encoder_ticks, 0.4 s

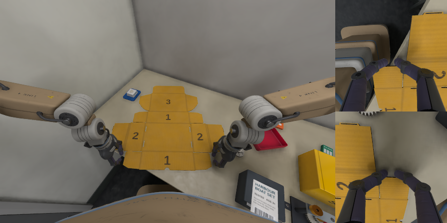R joints 92 32 -123 125 -57 -17 -2, 274 -209 17, 0 9 -100, -100 1 0, 12, tips 0 -15 146, 0 14 146. L joints 89 34 -118 123 -61 -16 -7, 281 213 16, 0 -8 -100, 100 -2 0, 12, tips 0 14 146, 0 -14 146. Torso joints 513. Base. Head 0 52. Camera 96 0 575, 62 0 -79, 0 -100 0
3097,2407,654,3465,1399,1859,2023,12,0,-15,146,0,14,146,3061,2431,711,3443,1353,1864,1974,12,0,14,146,0,-14,146,513,0,0,2048,2049,2635

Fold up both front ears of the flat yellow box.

3094,2407,653,3463,1400,1857,2021,12,0,-15,146,0,14,147,3059,2422,714,3441,1351,1865,1982,12,0,14,146,0,-14,147,513,0,0,2048,2049,2635
